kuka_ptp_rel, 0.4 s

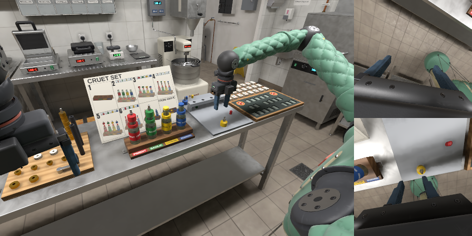R joints 117 38 -102 123 -70 83 -86, 589 -57 982, 0 1 -100, -21 -98 -1, 48. L joints 36 120 -19 115 121 -97 12, 440 646 1144, 0 0 -100, 0 -100 0, 110. Torso joints 494. Base. Camera 142 589 1402, 65 -54 -54, -64 -77 0

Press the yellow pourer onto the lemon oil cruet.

R: PTP_REL {A1 -1.65, A2 2.81, A3 -2.26, A4 3.08, A5 -3.46, A6 -1.71, A7 0.09}
L: PTP_REL {A1 0.05, A2 -0.05, A3 -0.16, A4 -0.07, A5 -0.06, A6 0.03, A7 -0.10}
